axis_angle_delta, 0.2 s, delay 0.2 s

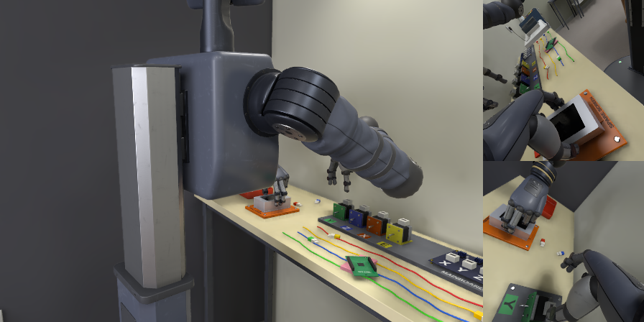R 580 81 115, 0 0 -100, 38 93 0, 75, tips 15 2 125, 24 92 126, 7 91 125, -10 40 66, -22 39 60. L 456 268 41, 0 1 -100, 13 99 1, 62, tips 15 -7 124, 24 -84 125, 6 -85 125, -10 -40 61, -21 -39 55. Base. Camera -408 -682 440, 60 78 -20, 79 -61 0

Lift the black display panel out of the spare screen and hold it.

right position: 0.0 0.0 0.0; gripper: 7.5; thumb: 0.0 0.0 0.0; index: 0.0 0.0 0.0; middle: 0.0 0.0 0.0; ring: 0.0 0.0 0.1; little: 0.1 0.1 -0.1
left position: 0.1 0.0 3.3; rotation: -0.92 -0.05 -0.39 0.2; gripper: 4.8; thumb: 0.3 -3.7 -0.7; index: -0.1 1.9 -0.2; middle: 0.0 1.8 -0.4; ring: 0.0 -0.1 -0.3; little: 0.0 0.0 -0.2
